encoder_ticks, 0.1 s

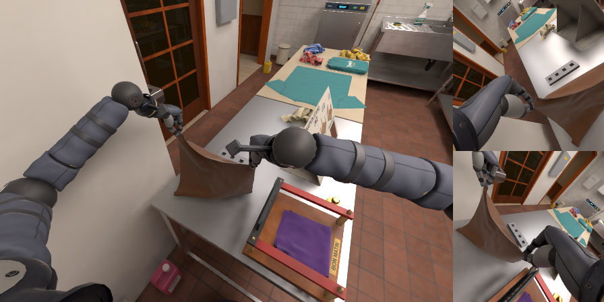R joints 79 25 -81 118 44 -81 76, 490 31 289, 6 13 -99, 95 30 9, 0, tips 14 41 125, 17 51 126, 6 45 62, -10 43 56, -22 42 51. L joints 44 53 -28 99 62 -74 9, 592 318 270, 3 -5 -100, -95 30 -4, 0, tips 14 -41 125, 17 -53 126, 7 -45 63, -10 -43 56, -22 -42 51. Torso joints 801. Base. Head 14 45. Camera 129 20 695, 69 17 -71, 24 -97 0
2950,2331,1128,3389,2551,1123,2913,0,14,41,125,17,51,126,6,45,62,-10,43,56,-22,42,51,2545,2651,1728,3170,2753,1205,2149,0,14,-41,125,17,-53,126,7,-45,63,-10,-43,56,-22,-42,51,801,0,0,2048,2207,2559

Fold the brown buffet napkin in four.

2968,2326,1154,3410,2595,1102,2914,0,16,55,120,19,38,121,6,45,63,-11,44,55,-21,41,51,2540,2697,1766,3198,2837,1186,2103,0,16,-52,120,19,-41,121,7,-44,63,-11,-42,56,-21,-41,51,801,0,0,2048,2206,2559
